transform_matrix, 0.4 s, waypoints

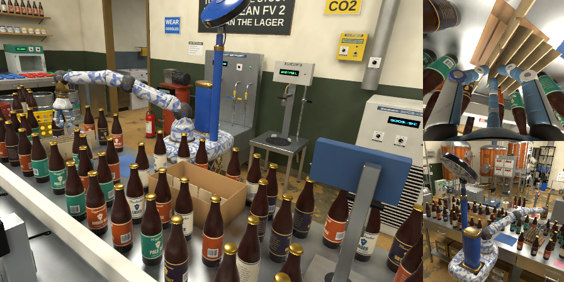R 555 -413 175, 9 -1 -100, 17 99 0, 19, tips 0 -18 147, 15 8 146, -15 9 146. Base. Camera 1209 1028 632, -77 -54 -34, -59 81 5
matrix: -0.982 0.167 0.091 0.555 0.167 0.986 -0.010 -0.413 -0.091 0.005 -0.996 0.175; gripper: 0.019; thumb: 0.000 -0.018 0.147; index: 0.015 0.008 0.146; middle: -0.015 0.009 0.146
base: 0.000 0.000 0.000

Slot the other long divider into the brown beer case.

matrix: -0.981 0.168 0.098 0.556 0.167 0.986 -0.014 -0.412 -0.099 0.002 -0.995 0.116; thumb: 0.000 -0.017 0.146; index: 0.016 0.009 0.146
